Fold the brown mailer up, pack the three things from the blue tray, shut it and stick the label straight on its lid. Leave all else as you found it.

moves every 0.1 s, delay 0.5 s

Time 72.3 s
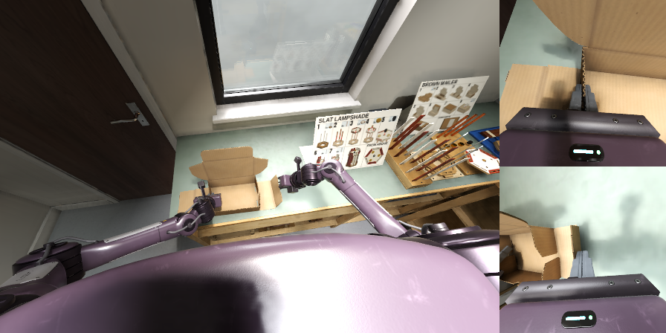C558 R533683333462591519592537511008e596610255 L453691327490579561599500515005e395603248 E492558

R485491497504500491500
R494496498
hold
R500500499500500500500
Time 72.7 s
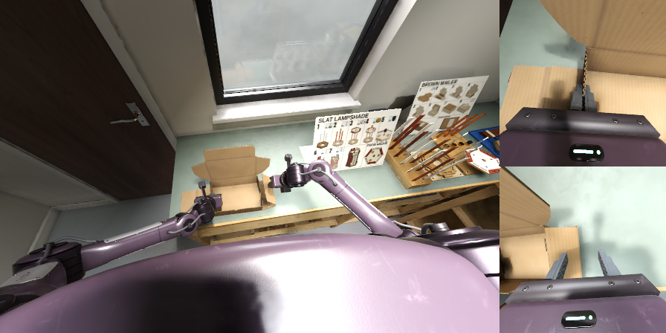C558 R529676333485594529599512512066e595610255 L454691327492579561599500514003e395603249 E492558

hold
R499500499
R491499498
R482499497
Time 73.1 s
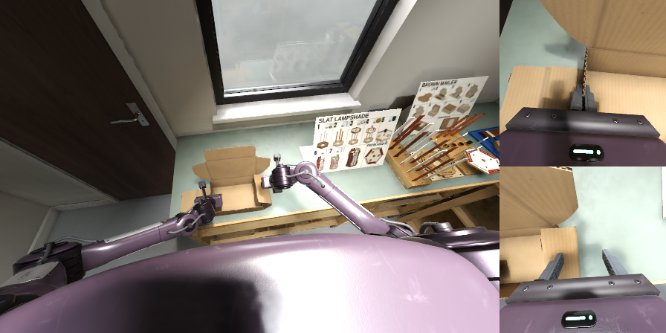C558 R524673332495594534599500512075e591612258 L454691327492579561599500513003e395603249 E492558

R478500497
R477500497
R479502497
R481504496500501500495
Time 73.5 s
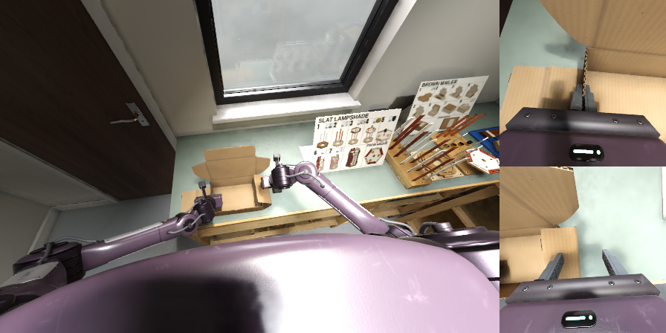C558 R524673332496594534599500512075e590613258 L454691327492579561599500513003e395603249 E492558

R484508497
R487510497
R494507498500499500505
R499502499
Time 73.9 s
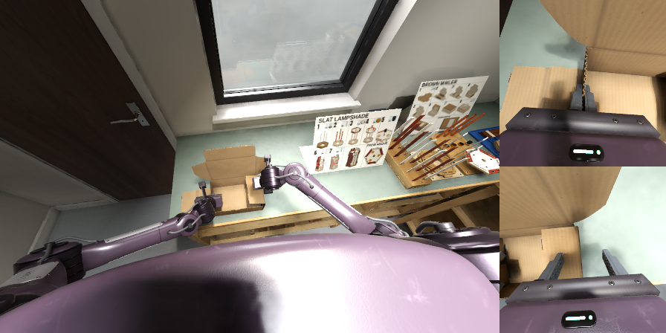C558 R514673331495594534599500512075e585615260 L454691327492579561599500513003e395603249 E492558

R501500499500500500500
hold
hold
hold
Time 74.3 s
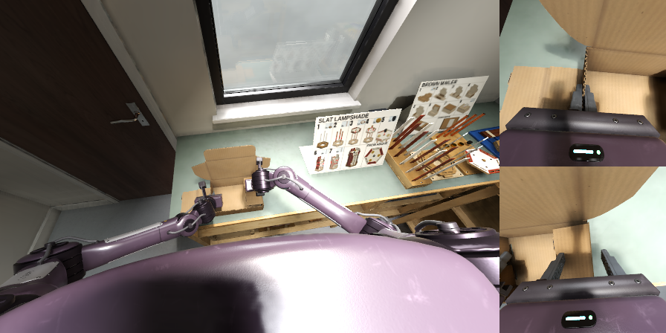C558 R507676330496594534599500512070e582615264 L454691327492579561599500513003e395603249 E492558

R498508500501500500488
R496515502502500500477
R498516503503499500500
R500515503505500501465
R503515503506500501500
R505515504506500501473
